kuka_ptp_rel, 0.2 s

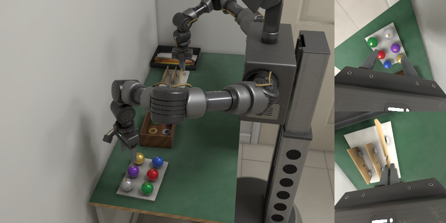R joints 105 56 -122 106 -69 2 48, 474 -422 85, 0 0 -100, -100 -1 0, 3. L joints 117 45 -126 99 -71 16 9, 530 383 177, 0 0 -100, 75 -67 0, 63. Torso joints 705. Base. Camera 140 1292 1120, 19 -77 -61, -98 -22 -4

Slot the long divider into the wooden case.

R: PTP_REL {A1 2.82, A2 -1.69, A3 2.14, A4 2.27, A5 -3.30, A6 2.43, A7 3.87}
R: GRIP(0.0)
L: PTP_REL {A1 -0.09, A2 -0.12, A3 -0.03, A4 -0.24, A5 0.03, A6 0.08, A7 -0.12}
